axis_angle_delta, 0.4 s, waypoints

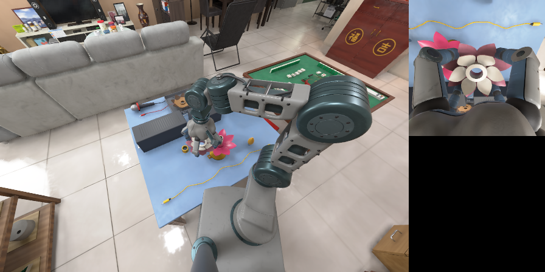R 321 229 226, 0 1 -100, 16 99 1, 100, tips 0 -59 157, 60 0 157, 0 60 158, -59 0 157. Base. Head 8 56. Camera 10 173 743, 55 8 -83, 14 -99 0

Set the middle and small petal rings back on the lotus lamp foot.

position: 7.2 -8.2 -1.2; rotation: -0.89 -0.39 -0.23 0.4; gripper: 8.5; thumb: 0.0 1.0 -0.1; index: -1.6 0.0 -0.2; middle: 0.0 -1.7 -0.2; ring: 1.7 0.0 -0.2
base: 0.0 0.0 0.0
head: -0.1 -0.1
